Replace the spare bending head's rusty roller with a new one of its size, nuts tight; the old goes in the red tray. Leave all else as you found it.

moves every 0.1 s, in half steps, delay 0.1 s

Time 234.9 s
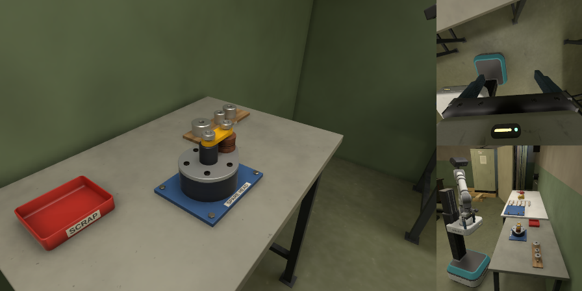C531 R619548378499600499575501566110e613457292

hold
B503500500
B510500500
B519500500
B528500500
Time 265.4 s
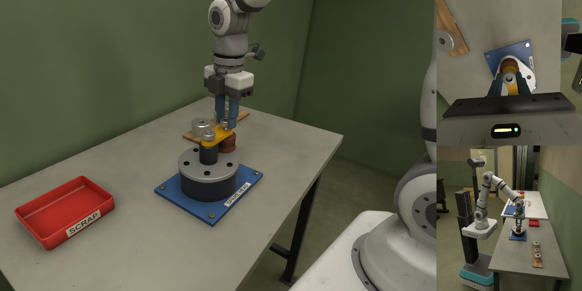C531 R506571391500600500576500435029e557459335

R500498497500376500500
R500498497498378499500
R501498498500378497500
R501498498500376497500
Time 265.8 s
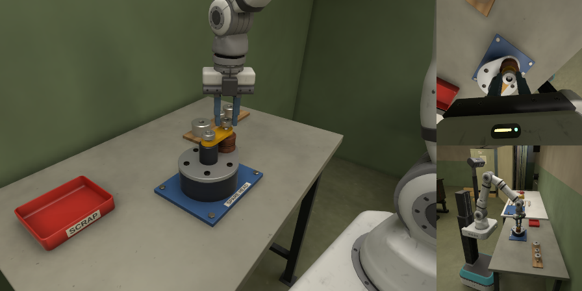C531 R506571391499600500599500517029e557459335

R501498498501376498500
R501498498501378498500
R501498498501378498500
R501498498501378498500
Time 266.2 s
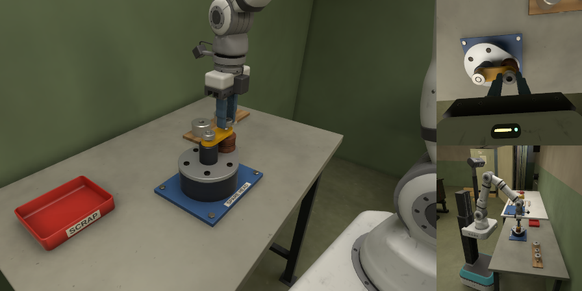C531 R506571391499600500550500587029e557459335

R501498498501378498500
R501498498501378498500
R501498498501378498500
R501498498501378498500
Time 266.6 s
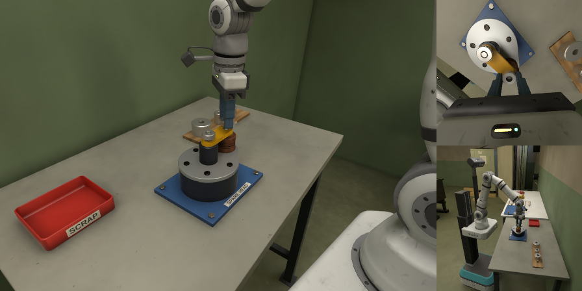C531 R506571391499600499464500593029e557459335

R501498498501378498500
R500498497501378498500
R498500499501378498500
R500500500500386500500
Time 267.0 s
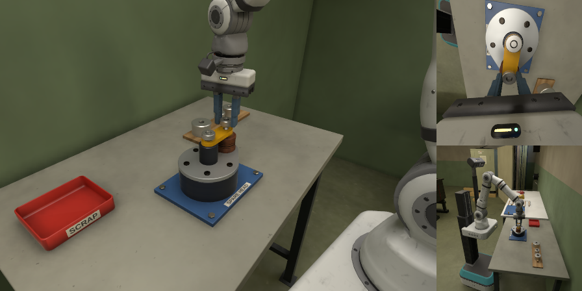C531 R506571391500600500405500532029e557459335

R501500498500426500500
hold
hold
R500498500500500500500
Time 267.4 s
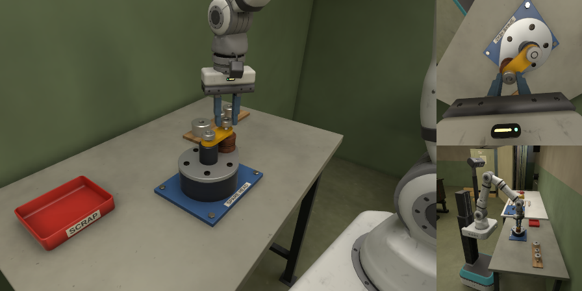C531 R506571391500600500402500478029e557459335

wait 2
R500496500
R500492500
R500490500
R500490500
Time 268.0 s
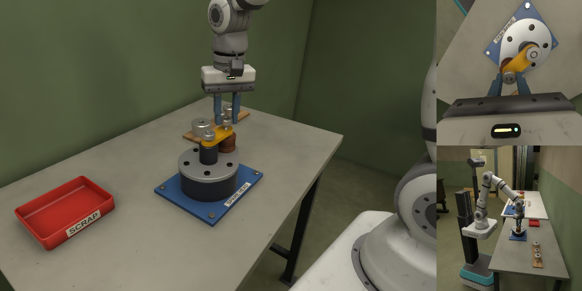C531 R506570391500600500402500478029e557459334

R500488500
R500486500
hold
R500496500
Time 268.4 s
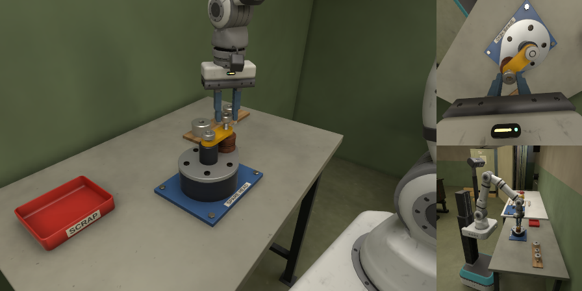C531 R506568391500600500402500478029e558459333

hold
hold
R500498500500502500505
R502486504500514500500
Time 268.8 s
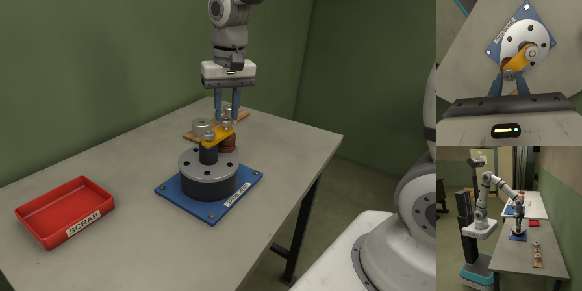C531 R506567391500600500402500478024e558459333

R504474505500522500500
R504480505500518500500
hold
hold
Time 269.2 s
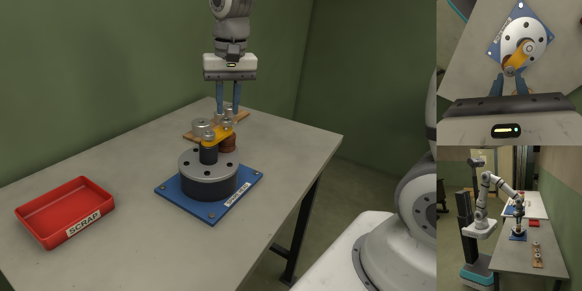C531 R507564392500600500401500490025e559458332

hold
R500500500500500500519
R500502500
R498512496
